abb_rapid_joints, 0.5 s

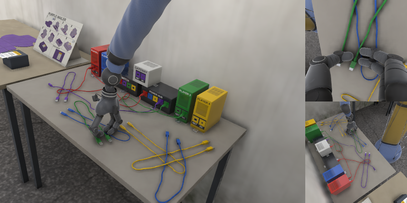R joints 49 88 -100 109 -45 -11 147, 336 -633 7, -8 8 -99, 75 -66 -12, 14, tips 0 -19 159, 15 18 160, -15 17 160. Torso joints 919. Base. Camera -518 -732 673, 86 -9 -50, -4 -99 11
MoveAbsJ [48.8,87.8,-99.5,109.4,-44.7,-10.9,146.5], vmax, fine, tool0;
g_MoveTo 14.2;
Set_thumb [0.0,-19.1,158.5];
Set_index [15.2,18.0,160.1];
Set_middle [-15.2,17.4,159.6];
Set_torso [918.7];
Set_base [0.0,0.0,0.0];

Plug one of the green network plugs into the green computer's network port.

g_MoveTo 0.7;
Set_thumb [0.0,-12.7,158.7];
Set_index [15.2,8.9,160.2];
Set_middle [-15.2,10.0,159.7];
